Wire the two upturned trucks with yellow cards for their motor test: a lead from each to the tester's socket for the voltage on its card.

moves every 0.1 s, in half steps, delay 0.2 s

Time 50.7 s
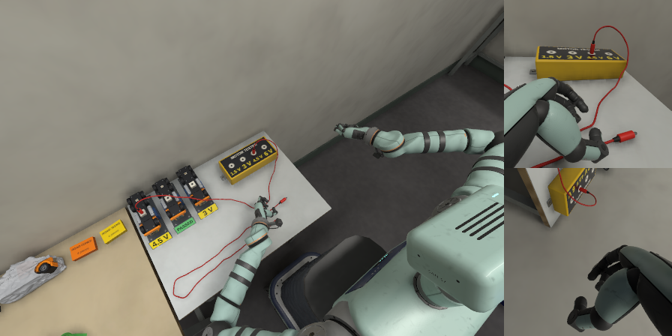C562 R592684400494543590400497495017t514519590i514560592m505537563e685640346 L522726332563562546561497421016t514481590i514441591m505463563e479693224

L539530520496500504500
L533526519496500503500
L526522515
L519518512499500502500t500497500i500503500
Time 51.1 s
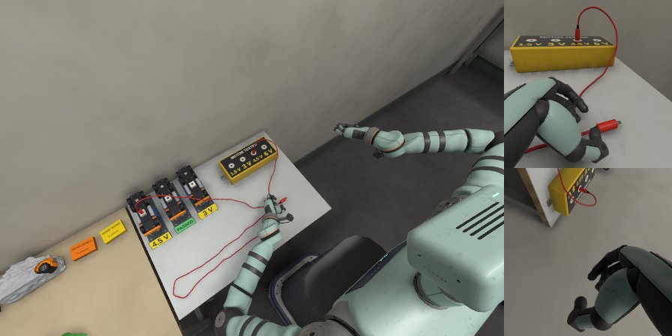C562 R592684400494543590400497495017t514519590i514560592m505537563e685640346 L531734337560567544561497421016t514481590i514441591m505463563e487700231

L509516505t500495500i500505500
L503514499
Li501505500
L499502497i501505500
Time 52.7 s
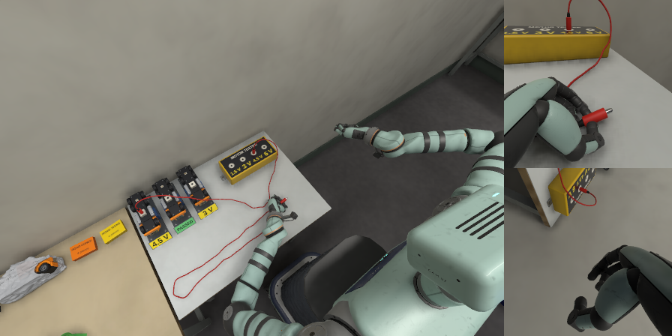C562 R592684400494543590400497495017t514519590i514560592m505537563e685640346 L534739340559568543561497421001t515472589i516453591m505463558e492703235

L499460497t502487493i503514492
L501448498t501489494i502511493m500500498
L501464498t501489494m500499498
Li502512493
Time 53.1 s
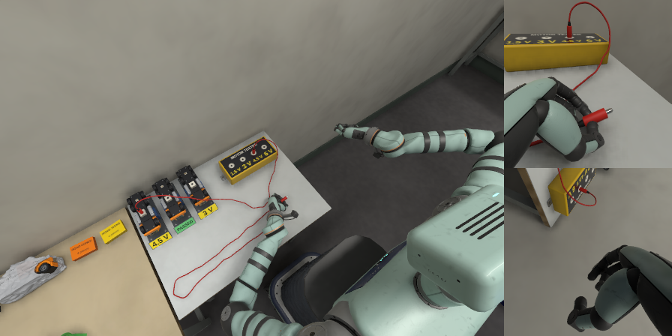C562 R592684400494543590400497495017t514519590i514560592m505537563e685640346 L534733340559568544561497421001t515472590i515453592m505463555e490702235

hold
hold
hold
L499490497501502507500e489490508
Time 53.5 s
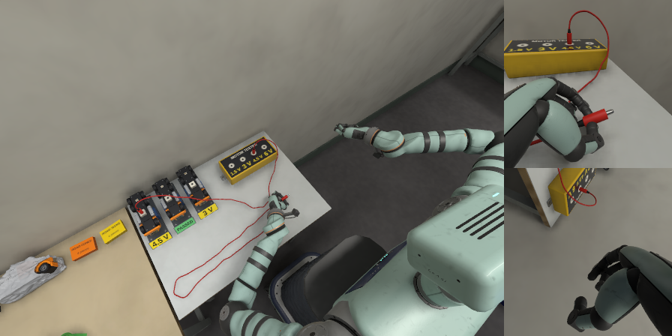C562 R592684400494543590400497495017t514519590i514560592m505537563e685640346 L534730340559568544561497421002t514472590i516453592m505462553e489701235

L496482498500504513500e484484514
L491474500497508523500
L487468500496510529500
L479464501496510534500
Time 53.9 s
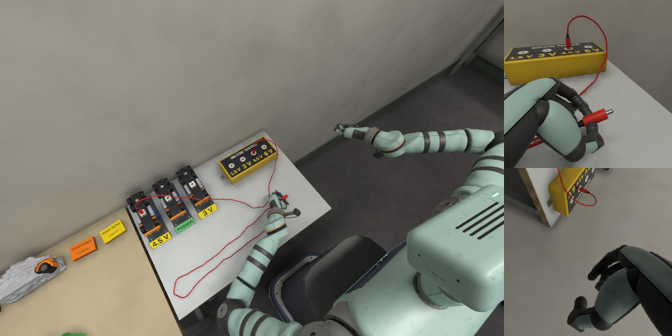C562 R592684400494543590400497495017t514519590i514560592m505537563e685640346 L534728340555572542560501420002t514472590i516453592m505462553e488700237

L472462502497510537500
L465462503498510535500
L458464503496510534500
L452464502495510536500
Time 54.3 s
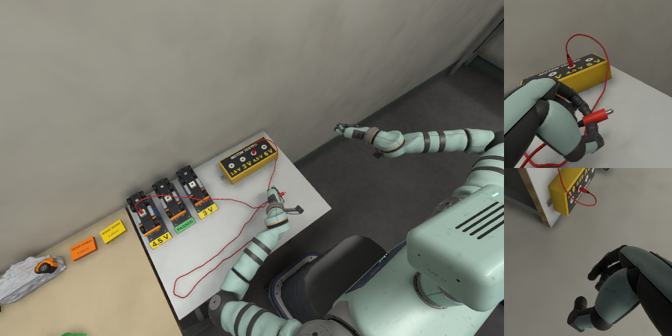C562 R592684400494543590400497495017t514519590i514560592m505537563e685640346 L528721340537586536551514415002t514472590i516453592m505462553e482693242

L447464502495510536500
L442464504496510534500e466446510
L437466504498512535500e467444508
L433466504498510535500e471448503
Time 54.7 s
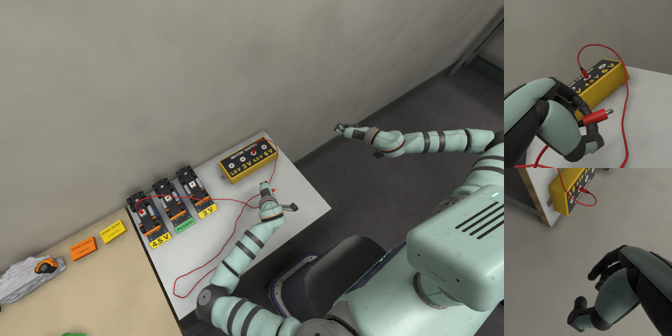C562 R592684400494543590400497495017t514519590i514560592m505537563e685640346 L516714341515594531539524411002t514472590i516453592m505462553e475683246

L432468506496510534500
L429470507495510536500t503488495
L428470506497510537500
L426472505498510535500
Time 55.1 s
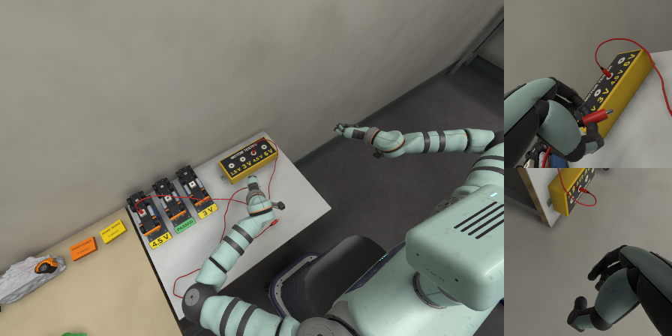C562 R592684400494543590400497495017t514519590i514560592m505537563e685640346 L500708343492595529524530407002t514472590i516453592m505462553e469671246

L424474504496510534500t502486493i502514491
L424478504495510536500t502483491i503516489
L426480505497510537500t502486493i502514491
L428480506498510535500t503483491i503516489e491468495
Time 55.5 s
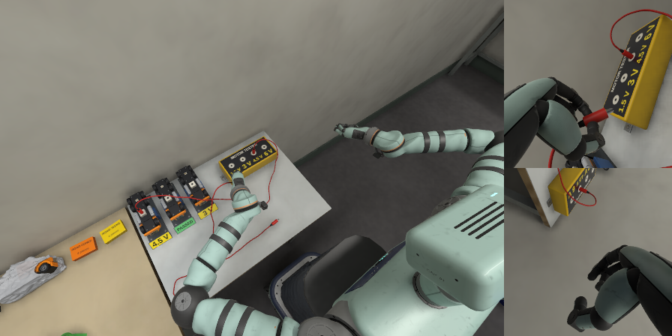C562 R592684400494543590400497495017t514519590i514560592m505537563e685640346 L482702345468591528507531405002t515472590i516453592m505462553e465662244

L429484507496510534500t503481489i504518487
L432486506496510534500t502484492i503515490m500500499
L433490504498510535500t502487493i503512492
L437494504498510535500t501489494i502511493
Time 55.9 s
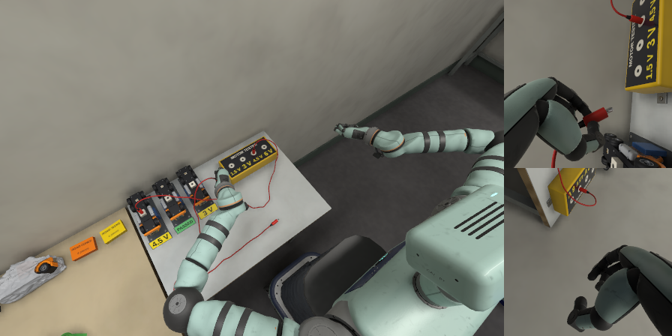C562 R592684400494543590400497495017t514519590i514560592m505537563e685640346 L465699347447580529492528405001t516472590i516453591m505462553e463655243

L442496504497510537500
L446500504497510537500
L451504504496510534500
L455510504496508529500
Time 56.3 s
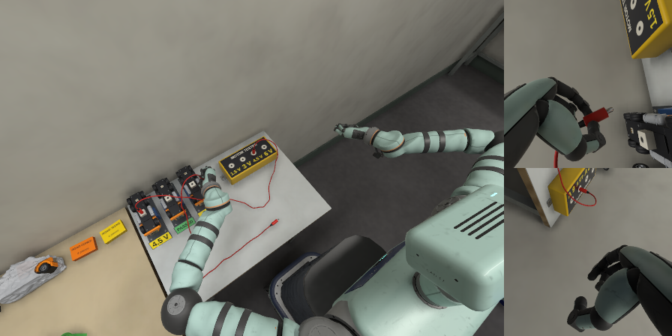C562 R592684400494543590400497495017t514519590i514560592m505537563e685640346 L451697348429563532477522405002t516472590i517453592m505462552e462654242

L460514504498508526500
L469514504500506518500
L479510501
L491504500499500502500
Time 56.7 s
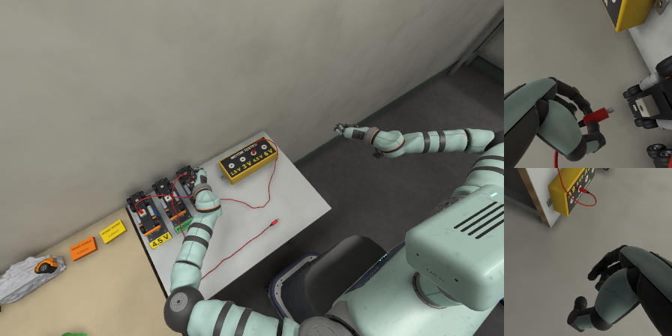C562 R592684400494543590400497495017t514519590i514560592m505537563e685640346 L440700350420548536466513407002t516473590i517453592m505462552e463656243

hold
hold
hold
hold
hold
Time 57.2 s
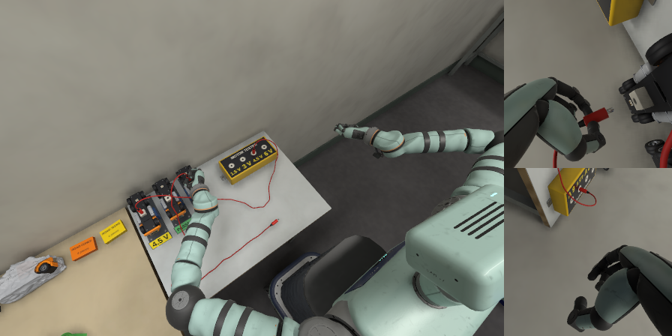C562 R592684400494543590400497495017t514519590i514560592m505537563e685640346 L438701351419546536466512407002t516473590i517453592m505462552e463657244

L501496498
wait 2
L502506496498500504500
L503518495497500505500
L503522495496500507500
L504520496496500507500e505508507
L504516497
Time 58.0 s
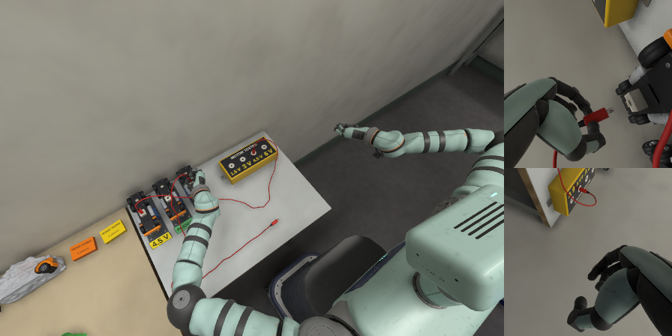C562 R592684400494543590400497495017t514519590i514560592m505537563e685640346 L439704350418545535466511407002t516473590i517453592m505462552e464659244

L501508498
L502506496
L502506496
hold
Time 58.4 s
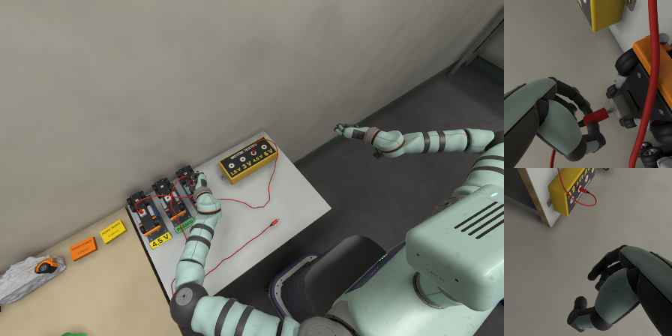C562 R592684400494543590400497495017t514519590i514560592m505537563e685640346 L439707350417543535465508407002t516473590i517453592m505462552e465661245

L499500497t503486493i501514490
Lt503483491i502516488
Lt504481489i503518486
Lt504478487i504519485
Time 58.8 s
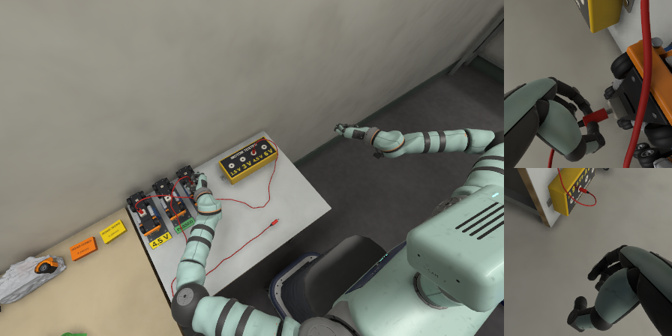C562 R592684400494543590400497495017t514519590i514560592m505537563e685640346 L439708350417543535465508407002t515472590i517453592m505462552e465661245

Lt504476485i505521483
Lt504475484
hold
L501504498
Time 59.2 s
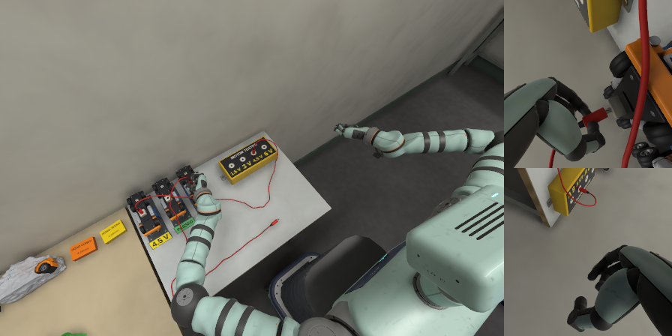C562 R592684400494543590400497495017t514519590i514560592m505537563e685640346 L439708350417543534465508407001t516472590i516454591m505462552e465661245

L501512498
L500514500
L500516500
L498512499
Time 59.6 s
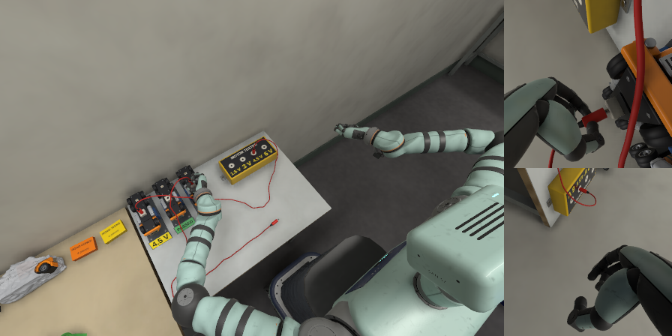C562 R592684400494543590400497495017t514519590i514560592m505537563e685640346 L439709350417543535465508407001t515472590i516454591m505462552e465662245

hold
hold
L499500497
L501494498
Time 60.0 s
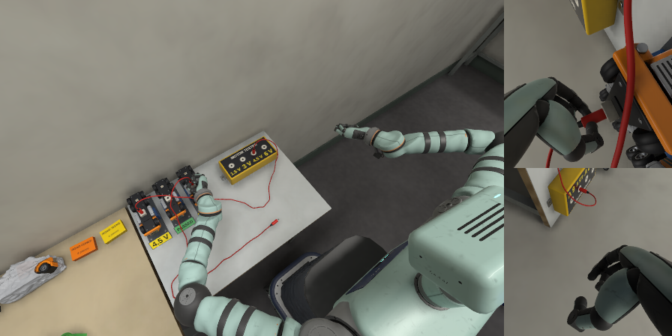C562 R592684400494543590400497495017t514519590i514560592m505537563e685640347 L439711350417543535465508407001t514472590i516454591m505462552e465663245

L501494498
L501494498
hold
hold
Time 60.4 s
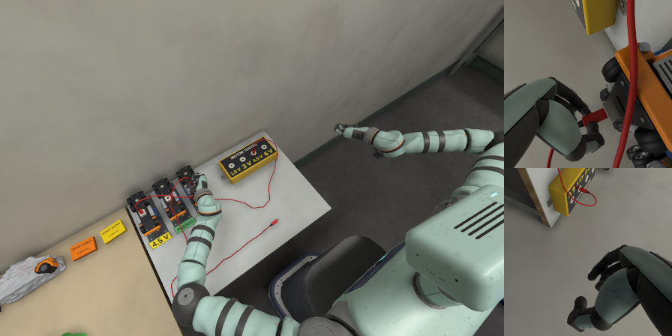C562 R591684400494543590400497495017t514519590i514560592m505537563e685640347 L439710350417544534465508407001t515472590i516454591m505462552e465663245

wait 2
Lt502486493i502512493
Lt499500500i500501500
Lt500501500i500499500
Lt500502500
Lt500501499i499499499
